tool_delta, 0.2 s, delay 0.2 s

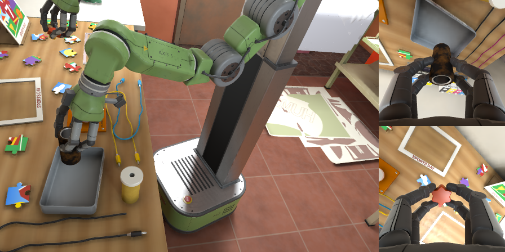R -349 512 893, -35 93 -15, -77 -19 61, 19, tips 19 -18 145, 18 16 145, -18 15 144, -18 -16 145. L -181 534 460, -33 92 -19, 51 1 -86, 29, tips 18 22 146, 18 -23 146, -18 -22 145, -18 20 145. Base. Camera 706, 13 68 72, 98 -18 0

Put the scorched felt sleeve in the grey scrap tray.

R500500500500500500485t499512495i500482492m500484493r500517492 L513500532500499500485t499484494i500522492m500520493r500482493 B500500500
